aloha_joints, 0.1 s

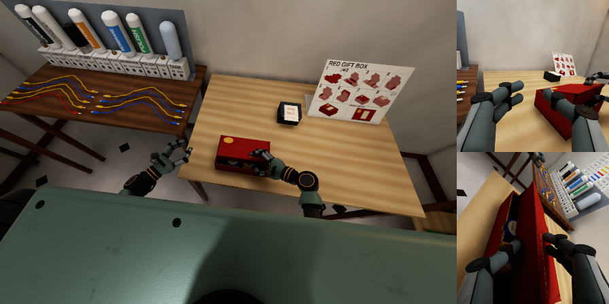R joints -22 3 113 64 -60 -38, 412 -69 121, 49 77 -41, 66 -3 75, 36, tips 0 -28 146, 12 24 147, -12 28 147. L joints -34 29 107 149 -33 -33, 415 230 165, 82 -58 0, -58 -81 9, 30, tips 0 25 145, 12 -23 147, -12 -23 147. Torso joints 756. Base. Camera 113 8 738, 46 5 -89, 12 -99 0
[-0.598, 0.514, 1.859, 2.594, -0.570, -0.574, 0.24, 0.000, 0.025, 0.145, 0.012, -0.023, 0.147, -0.012, -0.023, 0.147, -0.377, 0.054, 1.977, 1.114, -1.050, -0.669, 0.29, 0.000, -0.028, 0.146, 0.012, 0.024, 0.147, -0.012, 0.028, 0.147, 0.756, 0.000, 0.000, 0.000]

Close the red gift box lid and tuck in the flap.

[-0.597, 0.512, 1.857, 2.594, -0.571, -0.575, 0.24, 0.000, 0.025, 0.145, 0.012, -0.022, 0.147, -0.012, -0.023, 0.146, -0.371, 0.048, 1.979, 1.089, -1.065, -0.633, 0.27, 0.000, -0.026, 0.145, 0.012, 0.023, 0.147, -0.012, 0.026, 0.147, 0.756, 0.000, 0.000, 0.000]
